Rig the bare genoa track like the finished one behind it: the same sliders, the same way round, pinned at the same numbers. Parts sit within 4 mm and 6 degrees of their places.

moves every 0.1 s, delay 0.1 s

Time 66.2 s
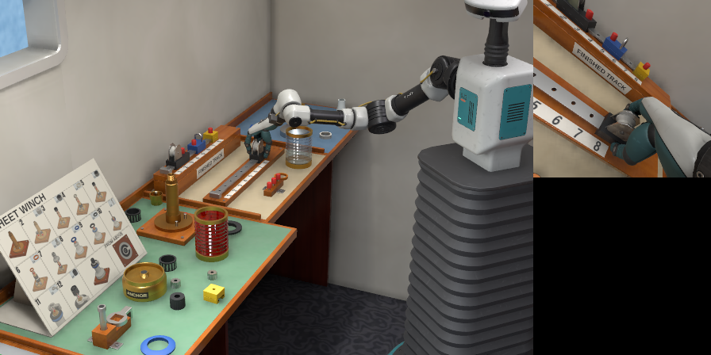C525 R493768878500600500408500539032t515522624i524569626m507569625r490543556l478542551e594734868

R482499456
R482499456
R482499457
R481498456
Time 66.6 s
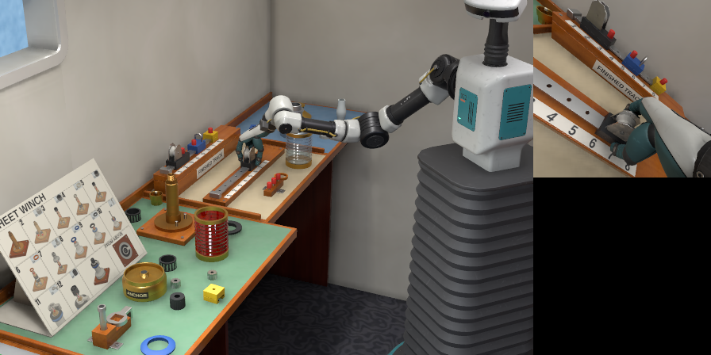C525 R486768864500600500408500539032t515522624i524569626m507569625r490543556l478542551e588737855

R482498457
R482499456
R482499457
R482498457t504529491
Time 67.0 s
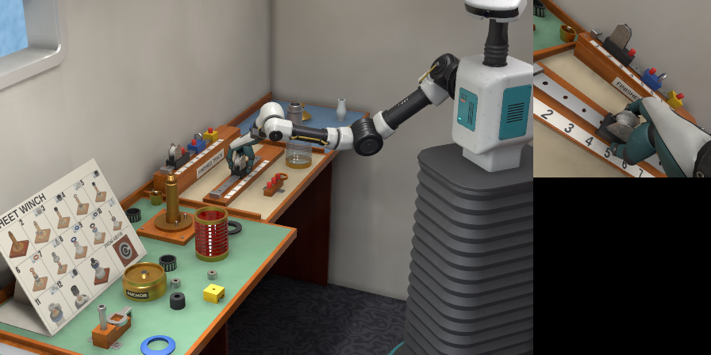C525 R479768847500600500408500539032t515522624i524569626m507569625r490543556l478542551e580736838

R483498458
R484498461
R485498464
R489498473
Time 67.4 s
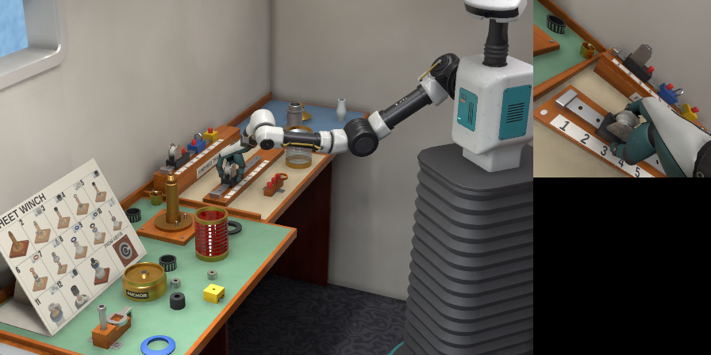C525 R471768831500600500408500539032t515522625i524569626m507569625r490543556l478542551e574729824

R493498481
R497498491
hold
hold
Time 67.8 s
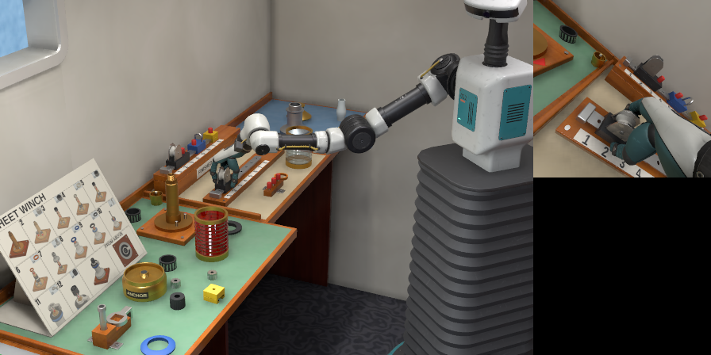C525 R468768822500600500408500538032t516522625i524569626m507569625r490543556l478542551e571724817

hold
R502498502
R503498502
hold
R502498501
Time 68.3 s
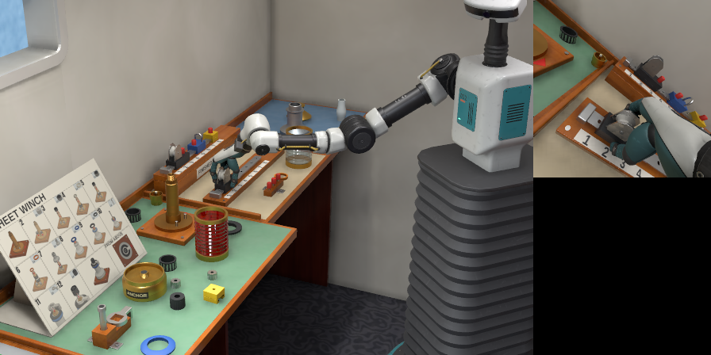C525 R468768823500600500408500538032t516522625i524569626m507569625r490543556l478542551e571724818

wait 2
R502499500t501515497i499492498m499493498
Rt501500500i500499500m500499500
Rt500498500i500502500m500502500
Rt500497500i500504500m500504500
Rt499494500i500508500m500508500r500499502l500499501
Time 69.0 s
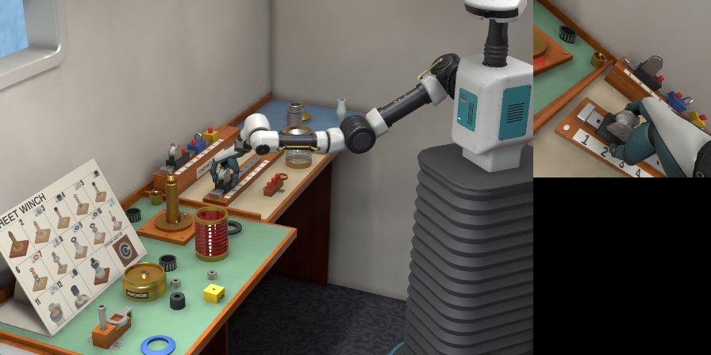C525 R468768823500600500408500539036t516520625i525571626m507570626r490543556l478542551e571725818

Rr500497503l501497503
Rt499498500i499503500r500498506l500499503
Rm500501500r500499504l500500504
R502490499t500502500l501499505
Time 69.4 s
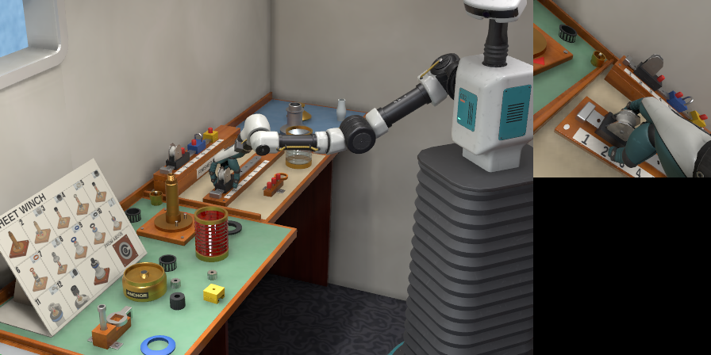C525 R468768823500600500408500539048t515514625i524578626m507578626r490540560l478540553e571725818

R502477499r500500502l500500503
R505462499r500500502l500500502
R511452499r500500502l500500502
R523454498r500500502l501499502
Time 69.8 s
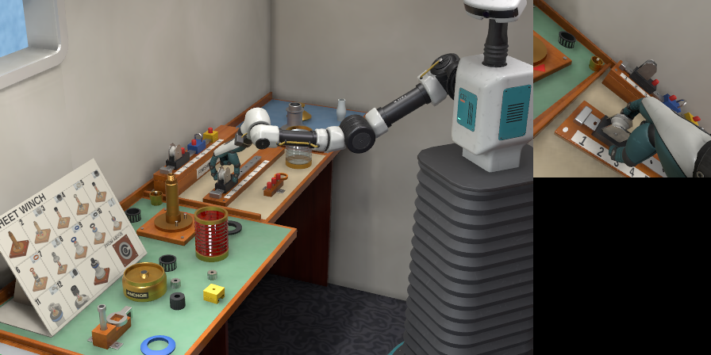C525 R468761823500600500408500539046t515516625i524578626m507578626r490540563l478540558e571724818

R536465497500501500500r500500502
R547479496r500500502
R554490495
R554503494500501499500
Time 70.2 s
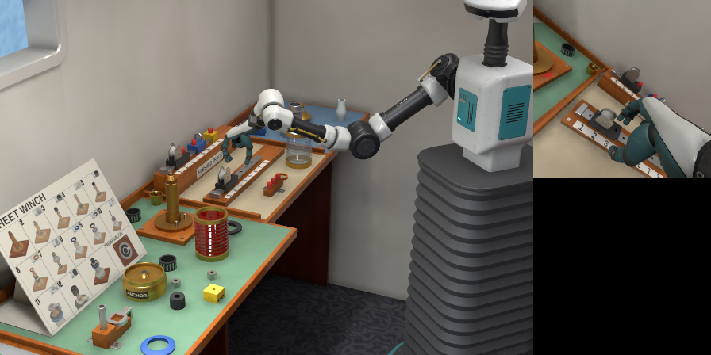C525 R480747822499600500408499539046t515516625i524578626m507578626r490540566l479539560e576732820

R549518495501502499500
R539531496
R526541497
R514540498
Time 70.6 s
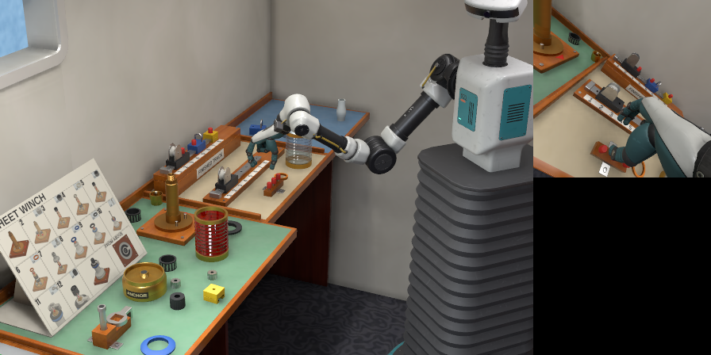C525 R499753820499600500409499541046t515516625i524578626m507578626r490540566l479539560e590745822

R506534499
R502522500
R501511500
hold
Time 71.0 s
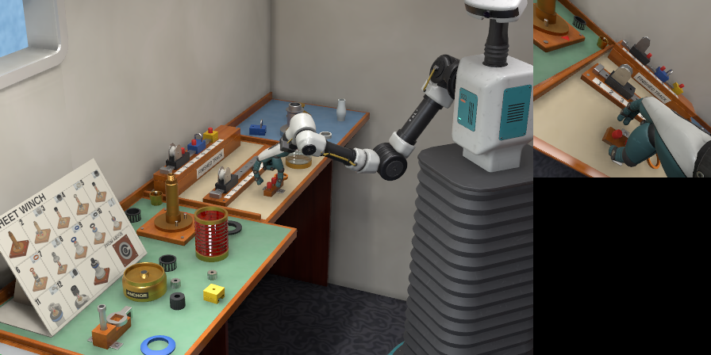C525 R503767820500600500409500541046t515516625i524578626m507578626r490540566l479539560e598750823

hold
R502498499
Rt500505500i500494500m500495500
R502498500m500494500
Rt500506500i500494500m500494500
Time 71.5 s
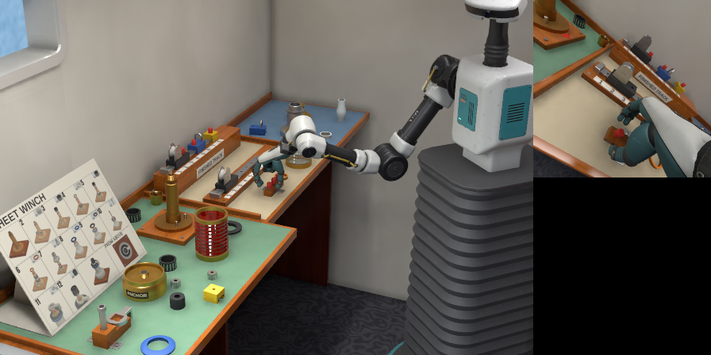C525 R503768820500600500409500541044t515517625i524576626m507577626r490540566l479539560e598751823

R502498501t500505500i500493500m500494500
R502498500t500505500i500493500m500494500
Rt500505500i500493500m500494500
Rt499506500i500493500m500494500
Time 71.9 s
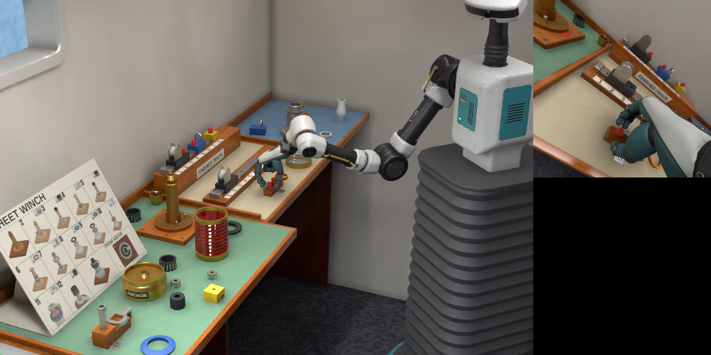C525 R503768821500600500409500541026t516525625i524566626m507567626r490540566l479539560e598751824

Rt499506500i500493500m500494500
Rt500506499i500493499m500494499
Rt500506499m500494499
Rt500502500i500498500m500498500
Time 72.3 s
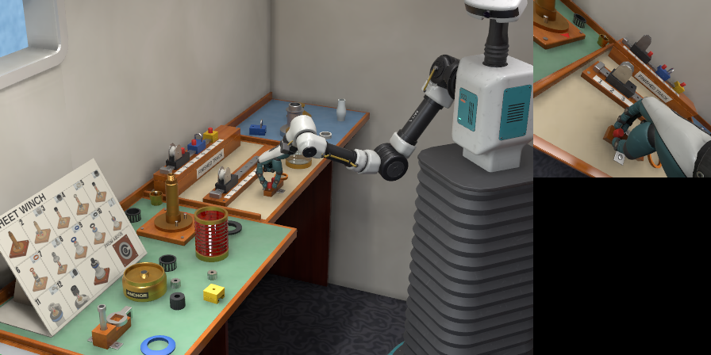C525 R503768820500600500409500541013t515531625i524558626m507560625r490540566l479539560e598751824

Rt501505499i499497499m500499500r500500499l500500499
Rt501509497i499494498m499498498r500500497l500500498
Rt502513496i498493497m499496498l501500497
Rt502511496i498492497r500500497
